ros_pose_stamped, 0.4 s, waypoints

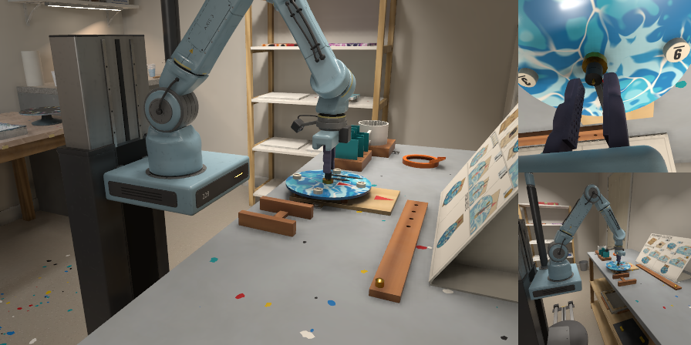R 495 17 73, 0 0 -100, -1 100 0, 20. Base. Camera 766 -926 364, -42 86 -30, 90 43 -1
pose: {position: {x: 0.4946, y: 0.0168, z: 0.0727}, orientation: {x: -0.006, y: 1.000, z: 0.000, w: 0.002}}
gripper: {position: 0.0198}
base: {forward: 0.0000, left: 0.0000, turn_left: 0.000}

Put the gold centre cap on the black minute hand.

pose: {position: {x: 0.5616, y: -0.1195, z: 0.0789}, orientation: {x: -0.002, y: 1.000, z: 0.000, w: 0.001}}
gripper: {position: 0.0187}
